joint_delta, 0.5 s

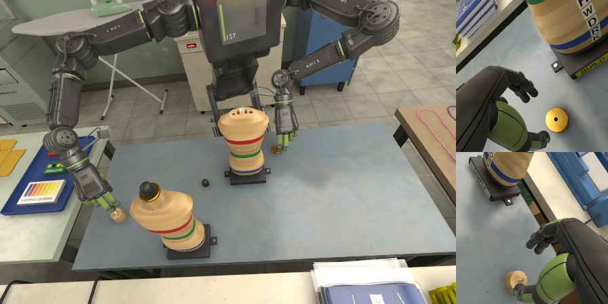R joints 71 85 -93 74 121 -39 -45, 438 -570 120, -3 0 -100, 96 28 -3, 54, tips 15 12 124, 24 81 126, 6 81 125, -10 40 66, -21 40 59. L joints 87 20 -129 124 23 -71 115, 367 37 62, 1 1 -100, -97 24 0, 52, tips 15 -13 124, 24 -80 125, 6 -80 125, -10 -40 66, -21 -39 60. Torso joints 444. Base. Camera 881 -232 738, -62 8 -78, 27 96 -11

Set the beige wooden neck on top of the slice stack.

R498451422389654521347501t500501500i500501500m500500500r500500500l500500500 L500500500501499499500499t500499500i500500500m500500500r500500500l500500500 B500500500
